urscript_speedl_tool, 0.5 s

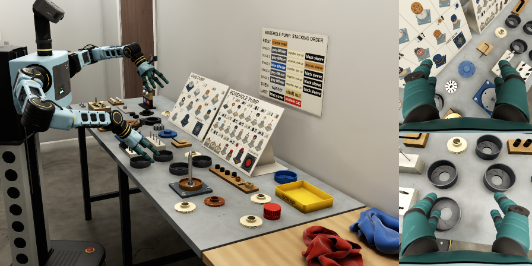R -212 636 1738, 56 74 36, 55 -1 -84, 100, tips 19 -58 131, 19 58 131, -19 58 131, -19 -58 131. L -206 457 2217, 59 77 -26, -40 0 -92, 112, tips 19 66 131, 19 -66 131, -19 -66 131, -19 66 131. Base. Camera 708, 0 30 95, 100 0 0

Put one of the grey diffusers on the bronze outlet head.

speedl(in_tool([0.003, -0.060, 0.009, 0.04, -0.05, -0.07]), a=5) # right
rq_move(27) # right
set_thumb([0.000, 0.000, 0.000]) # right
set_index([0.000, 0.000, 0.000]) # right
set_middle([0.000, 0.000, 0.000]) # right
set_ring([0.000, 0.000, 0.000]) # right
speedl(in_tool([0.000, -0.001, 0.000, 0.00, 0.00, 0.00]), a=5) # left
rq_move(0) # left
set_thumb([0.000, 0.000, 0.000]) # left
set_index([0.000, 0.000, 0.000]) # left
set_middle([0.000, 0.000, 0.000]) # left
set_ring([0.000, 0.000, 0.000]) # left
set_base([0.000, 0.000, 0.000])
